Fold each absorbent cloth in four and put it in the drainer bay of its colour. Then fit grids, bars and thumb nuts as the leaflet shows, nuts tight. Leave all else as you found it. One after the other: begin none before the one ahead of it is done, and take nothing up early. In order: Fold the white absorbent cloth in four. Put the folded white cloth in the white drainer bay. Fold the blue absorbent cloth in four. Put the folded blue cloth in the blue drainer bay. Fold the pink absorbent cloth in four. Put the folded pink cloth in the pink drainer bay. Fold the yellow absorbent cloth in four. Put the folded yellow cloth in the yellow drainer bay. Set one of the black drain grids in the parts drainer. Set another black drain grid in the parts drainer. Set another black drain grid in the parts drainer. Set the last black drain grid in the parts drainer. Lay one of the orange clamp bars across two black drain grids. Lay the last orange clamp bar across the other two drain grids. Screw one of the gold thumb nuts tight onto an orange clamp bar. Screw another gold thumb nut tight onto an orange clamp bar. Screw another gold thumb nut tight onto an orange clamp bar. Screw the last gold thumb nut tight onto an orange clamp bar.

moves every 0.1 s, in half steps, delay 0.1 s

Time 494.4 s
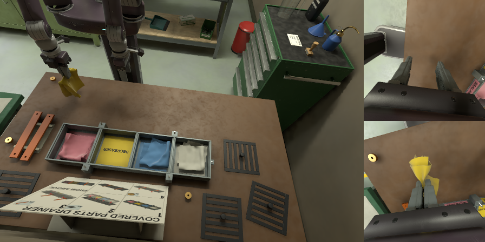C557 R378670415500600500599500486007e367557457 L446673422500600500490500401055e446551451

R498494502500520500500
R498494502500524500500
R498494502500524498500
R498496504500524498500
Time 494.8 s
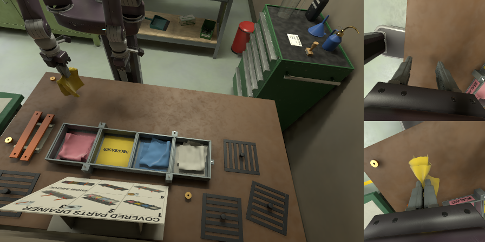C557 R378669415500600500596500471004e366557458 L446673422500600500490500401055e446551451

R498496504500526500500
R498496502500526500500
R500494502500526500500
R500496502500524500490
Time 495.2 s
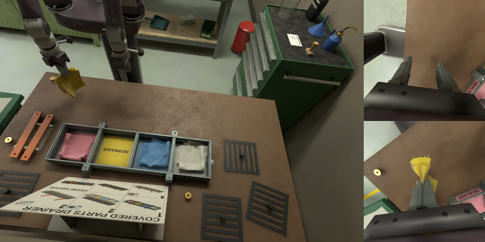C557 R378668415501600500589500454004e366556458 L446673422500600500490500401055e446551451

R498496502500524500500
R498496502500526500500
R498496502500526500500
R498498502500524500500
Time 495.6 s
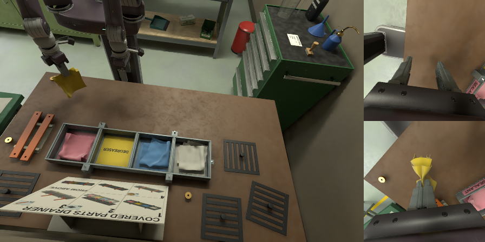C557 R377668415500600500579500438004e366556458 L446673422500600500490500401055e446551451

R498498500500524500500
R498498502500526500500
R498498502498526500500
R498498502498526498500
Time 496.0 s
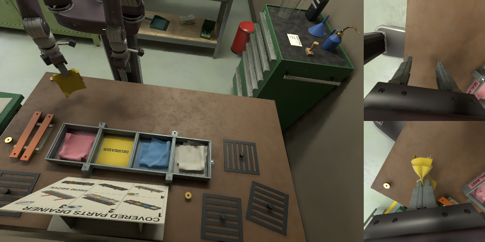C557 R377668415500600500566500425004e366556458 L446673422500600500490500401055e446551451

R500498502500526498500
R500498502500526500500
R498498502500528500500
R498498502500528500500
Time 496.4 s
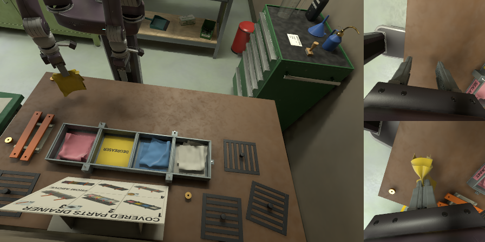C557 R377668415500600500550500414004e366556458 L446673422500600500490500401055e446551451

R498498502500528500500
R498498502500528500500
R498498502500528500500
R498500502500526500500
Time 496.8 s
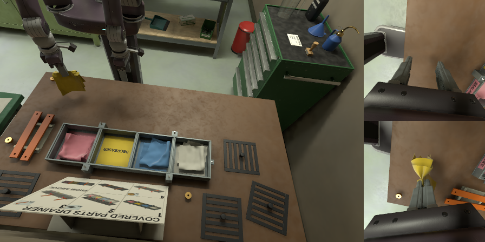C557 R377668415500600500532500405004e366556458 L446673422500600500490500401055e446551451

R498500502500526500500
R498500502500528500500
R498500502498528500500
R498500502498528500500
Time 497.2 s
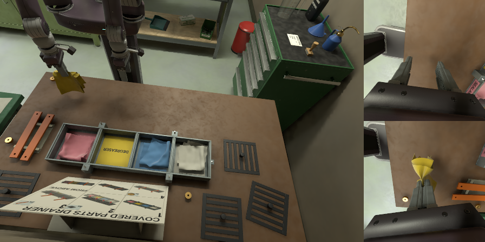C557 R377668415500600500512500401004e366556458 L446673422500600500490500401055e446551451

R498500502500528500500
R498500502500528500500
R498500502500526500500
hold
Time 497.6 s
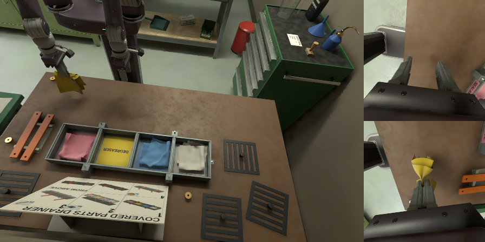C557 R376668415500600500492500400004e366556458 L446673422500600500490500401055e446551451

R500498502500506500500
R500498502
hold
hold
hold
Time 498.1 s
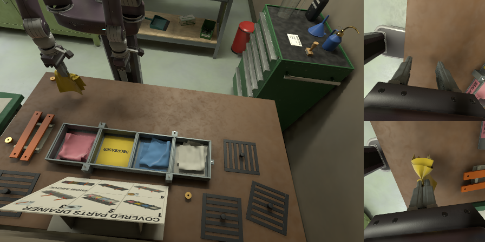C557 R377668415500600500490500401004e366556458 L446673422500600500490500401055e446551451

hold
hold
B502505500
B507515500
B512526500
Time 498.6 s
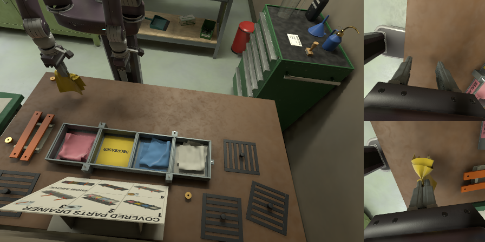C557 R377668415500600500490500401004e368556456 L446673422501600500490500401055e449551449

R508500497500500500500 B517536500
R510500497 B521545499
B524552499
B526556499
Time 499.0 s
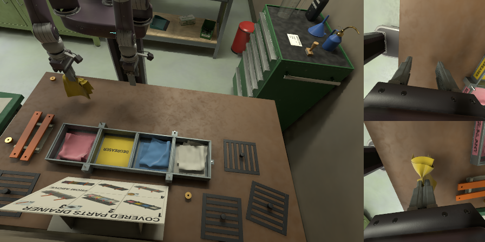C557 R393669406500600499490500400004e385556447 L462673412501600500490500401055e466551439

B528560500
B529562500
B528562499
B527559499
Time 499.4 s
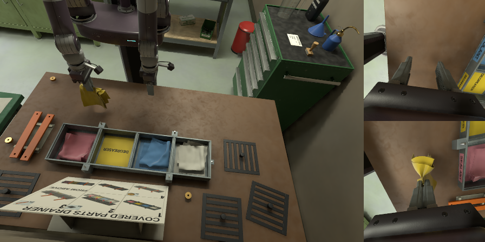C557 R417669391500600500490500401004e409556432 L486673398501600500490500401055e490551425

B525553500
B522547500
B518539500
B514530499
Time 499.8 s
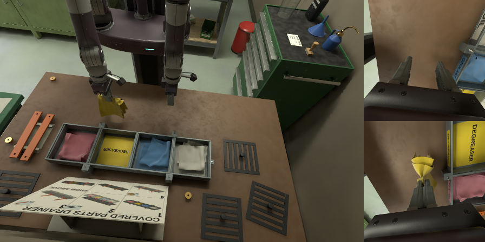C557 R438669379500600500490500401004e428556421 L507673386500600500490500401055e509551414

B509520500
B504509500
hold
hold
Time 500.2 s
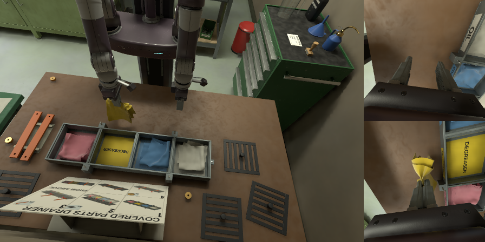C557 R445669375500600500490500401004e433556418 L514673382500600500490500401055e513551411

hold
hold
hold
hold
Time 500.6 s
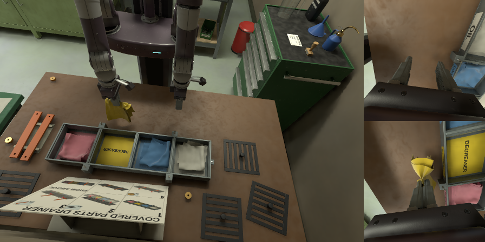C557 R444669376500600500490500401004e433556418 L513673382501600500489500401055e514551411

hold
hold
hold
hold
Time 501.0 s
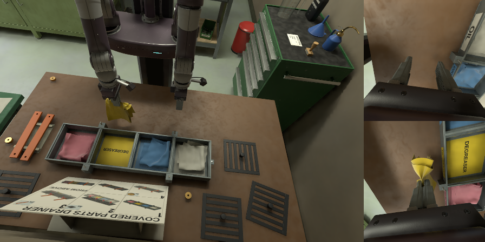C557 R444668376500600500490500401004e433556418 L513673382500600500490500401055e514551411

hold
hold
R498500502
R494504501
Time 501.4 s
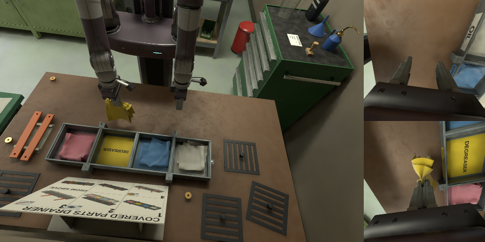C557 R444669375500600500490500401004e433556418 L513673382500600500490500401055e514551411

R490510499
R490512497
R490514497
R493512495
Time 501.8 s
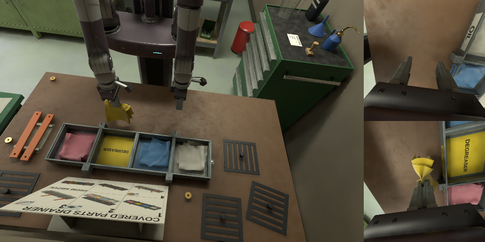C557 R442671375500600500490500401004e432558416 L513673382500600500490500401055e514551411

R495512492500498500500
R499510488
R501510486
R502510482
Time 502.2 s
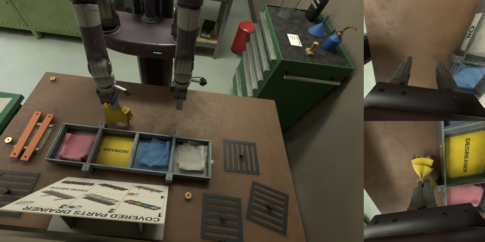C557 R441674372500600500491500400004e433561414 L513673382500600500490500401055e514551411

R504510477
R505510475
R507508475
R507508475
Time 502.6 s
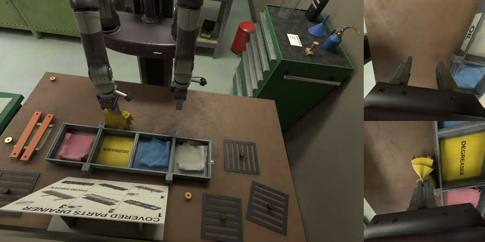C557 R443676367500600500491500400004e433565410 L513673382500600500490500401055e514551411

R505510475
R503510476
R503508476
R503508476
